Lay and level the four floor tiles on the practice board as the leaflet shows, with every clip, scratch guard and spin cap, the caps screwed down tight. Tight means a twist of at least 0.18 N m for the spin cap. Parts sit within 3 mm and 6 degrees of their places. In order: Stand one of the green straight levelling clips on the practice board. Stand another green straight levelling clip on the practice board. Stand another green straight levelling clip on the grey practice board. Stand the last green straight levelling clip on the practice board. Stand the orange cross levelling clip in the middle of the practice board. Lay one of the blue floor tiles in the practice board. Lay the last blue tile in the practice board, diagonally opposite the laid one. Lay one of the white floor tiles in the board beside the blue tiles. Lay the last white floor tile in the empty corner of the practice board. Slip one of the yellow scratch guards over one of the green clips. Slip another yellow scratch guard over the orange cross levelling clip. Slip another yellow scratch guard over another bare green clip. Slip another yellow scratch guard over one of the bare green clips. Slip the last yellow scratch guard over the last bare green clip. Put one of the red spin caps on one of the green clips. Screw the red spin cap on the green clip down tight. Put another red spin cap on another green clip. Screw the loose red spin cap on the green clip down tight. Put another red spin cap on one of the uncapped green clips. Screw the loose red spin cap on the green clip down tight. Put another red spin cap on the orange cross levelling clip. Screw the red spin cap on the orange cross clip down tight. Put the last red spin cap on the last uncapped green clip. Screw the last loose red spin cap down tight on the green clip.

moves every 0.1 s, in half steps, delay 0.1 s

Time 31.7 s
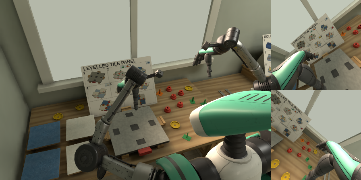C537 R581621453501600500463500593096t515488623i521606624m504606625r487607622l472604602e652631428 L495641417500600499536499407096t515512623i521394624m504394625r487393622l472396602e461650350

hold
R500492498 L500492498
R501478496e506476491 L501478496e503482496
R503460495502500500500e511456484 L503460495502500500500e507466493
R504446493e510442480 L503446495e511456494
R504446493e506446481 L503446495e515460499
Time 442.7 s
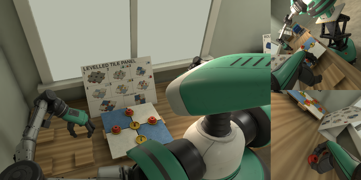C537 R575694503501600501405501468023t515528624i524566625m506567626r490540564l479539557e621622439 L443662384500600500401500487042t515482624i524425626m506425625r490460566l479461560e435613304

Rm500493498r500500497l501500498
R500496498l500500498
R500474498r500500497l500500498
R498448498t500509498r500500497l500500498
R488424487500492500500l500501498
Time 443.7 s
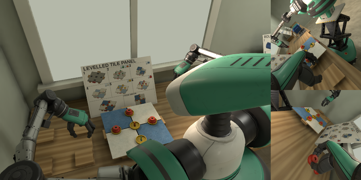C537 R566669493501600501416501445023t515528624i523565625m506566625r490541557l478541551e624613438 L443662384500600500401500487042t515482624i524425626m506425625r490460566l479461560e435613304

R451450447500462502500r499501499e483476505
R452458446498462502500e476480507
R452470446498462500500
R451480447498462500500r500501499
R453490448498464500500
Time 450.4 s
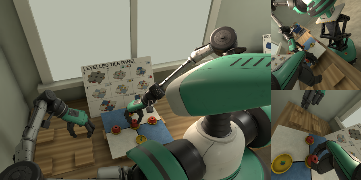C537 R499678419500600499405501530022t515527624i524563625m506565624r490543556l478542551e587579430 L443662384500600500401500487042t515482624i524425626m506425625r490460566l479461560e435613304

R500502502500598500500
R500500502500612500500
R500502502500616500500
R500502502500616498500e423562499
R502502500500616498500e431594509
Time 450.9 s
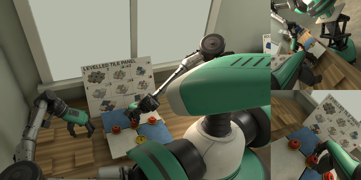C537 R498678419498600499466500594022t514527624i524563625m506565624r490543556l478542551e571588429 L443662384500600500401500487042t515482624i524425626m506425625r490460566l479461560e435613304

R504502501498616498500
R504502501498614498500e435546477
R502502498498614498500e439532469
R503502496498614500500t503518496m500491497
R503502496498586500500
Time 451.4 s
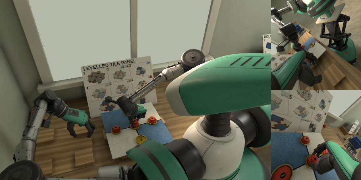C537 R499678419499600501564500577022t513527624i524563625m506565624r490543556l478542551e556602425 L443662384500600500401500487042t515482624i524425626m506425625r490460566l479461560e435613304

R502502498498542498500
hold
hold
R500502498498496500500t503512497i499496499m500493498
R500502500498490500500t500503499i500499499m500498499
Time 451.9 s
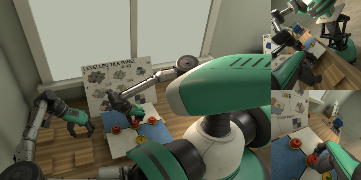C537 R499678419500600501583500556022t514527625i524564625m506565625r490543556l478542551e555604424 L443662384500600500401500487042t515482624i524425626m506425625r490460566l479461560e435613304

R500502500498478500500t499499500i500501500m500501500e508486502
R502502498498462500500t499499500i500501500m500502500
R500500500500432500500t499498500i500502500m500502500
R500500500500406500500t499498500i500502500m500503500
R500498500500394500500t500494499i500505500m500505500r500499502l500499501e553460523
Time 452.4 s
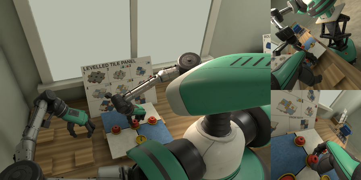C537 R499678419499600500556500583027t514525625i524566625m506567625r490543556l478542551e560599427 L443662384500600500401500487042t515482624i524425626m506425625r490460566l479461560e435613304

R502498500500392500500t501496500i500505501r500497503l501498503
R502498500500390500500t501498500i500504501r500497505l501498505e570468526
R500498500500390500500i500503500r500499506
R500500500500390500500m500500501e590486530
R500500500500392500500r500499503l500500502
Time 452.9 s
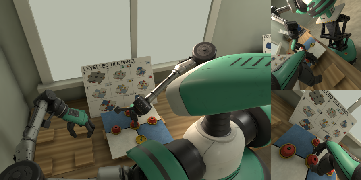C537 R499678419500600500461500592036t515521625i524572625m506572625r490540562l479539556e579592434 L443662384500600500401500487042t515482624i524425626m506425625r490460566l479461560e435613304

R500500500498392500500r500500502e586496519
R500500502498394500500r500500502l500500502
R500498502498410502500e554492505
R500498502498430502500r500500501l500500502e524474493
R500498502500440500500r500500501
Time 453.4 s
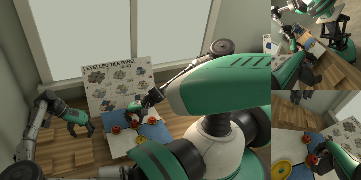C537 R499679419501600499403501526036t515521625i524572625m506572626r490540565l478539558e594589436 L443662384500600500401500487042t515482624i524425626m506425625r490460566l479461560e435613304

R500498502500442500500
R498498502500444502500e523542519
R498500502498446502500e531580531
R504502503498444500500l501500500 Le500496500
R504502501500438498500e506582520
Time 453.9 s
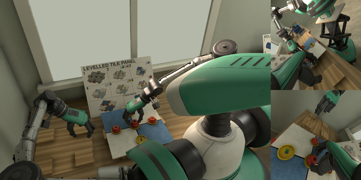C537 R498679419501600499403501476036t515521625i524572625m506572626r490540566l478539560e598600440 L443662384500600500401500487042t515482624i524425626m506425625r490460566l479461560e435614304

R500496500500426500500
R503504496498412500500e468570508
R498500498500400500500
R498500498500394500500
R500500498500390500500e410526482
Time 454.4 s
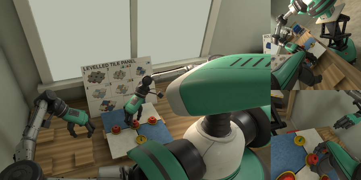C537 R499678419501600501446501416036t515521625i524572625m506572626r490540566l479539560e588616441 L443662384500600500401500487042t515482624i524425626m506425625r490460566l479461560e435613304

R500498498500388500500
R500498498500388498500e399504464
R500502498502390498500
R500498502502390498500e409496455
R500498502504394499500
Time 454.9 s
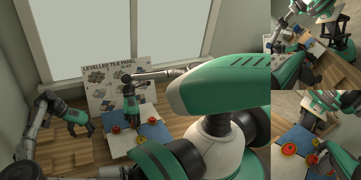C537 R499678419499600499542500409036t515521625i524572625m506572626r490540566l479539560e564618432 L443662384500600500401500487042t515482624i524425626m506425625r490460566l479461560e435612304

R500498500504430499500
R500498500504470499500
hold
R502500502502500498500
Rt500503500i499499501m500497500
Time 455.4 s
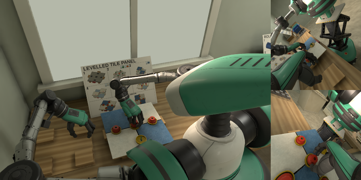C537 R499678419500600500575500434036t515521625i524572625m506572626r490540566l479539560e558617428 L443662384500600500401500487042t515482624i524425626m506425625r490460566l479461560e435612304

R500500500500502500500t500506500i499496501m500494500
R502500500502504500500
R502502500502506500500t500505500i500494500m500494500
R502502502500506500500t500501500i500493500m500499500e502494500
R502502502500508500500i500493499
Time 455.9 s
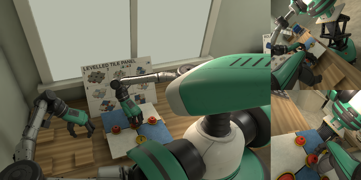C537 R499678419500600501573501432027t515525625i523567626m506567626r490540566l479539560e559617429 L443662384500600500401500487042t515482624i524425626m506425625r490460566l479461560e435612304

R500502502500514500500
R500502500500546500500t501509498m500496499r500500499
R500502502500584500500t502516496i499495498m500493497r500500497l500500497e557506534
R502502502500606500500t503521494i499492497m500490496
R502502502500612502500t504519495m499489496r500500497e593498543
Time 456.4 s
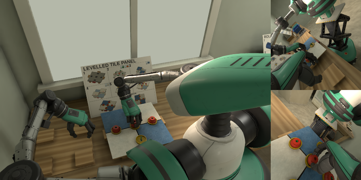C537 R499679419501600501538500407024t513527624i524564625m507568626r490540564l479539558e569618435 L443662384500600500401500487042t515482624i524425626m506425625r490460566l479461560e435613304

R502502502500612502500r500500497l501501498
R501502504502612502500m499488496l501501498e600484530
R499502504500612500500i498491498r500500497l501501498
R501502504500610500500r500500497l500500498e589462512
R502502502500600502500
